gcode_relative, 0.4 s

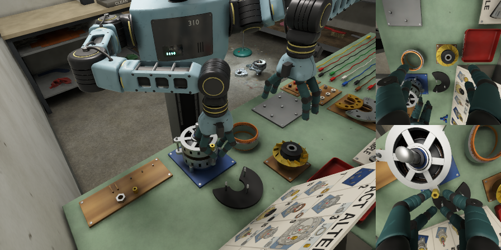R 462 36 123, 0 0 -100, -5 100 0, 19, tips 18 -19 131, 19 15 131, -19 11 131, -19 -10 130. L 422 241 221, 0 0 -100, 87 49 0, 110, tips 19 63 131, 19 -63 131, -19 -63 131, -19 63 132. Base. Camera 917 -51 611, -76 3 -65, 11 99 -9

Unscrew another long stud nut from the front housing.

T1 G91 G1 X-1.9 Y7.7 Z0.0 A0.3 B-0.4 C25.7 S0.0
T1 M100 (thumb) 0.0 32.5 -23.6
T1 M100 (index) 0.0 -42.3 -40.6
T1 M100 (middle) 0.0 -38.8 -39.3
T1 M100 (ring) 0.0 39.5 -40.7
T2 G91 G1 X0.1 Y-0.4 Z0.0 A0.0 B0.0 C0.0 S109.8
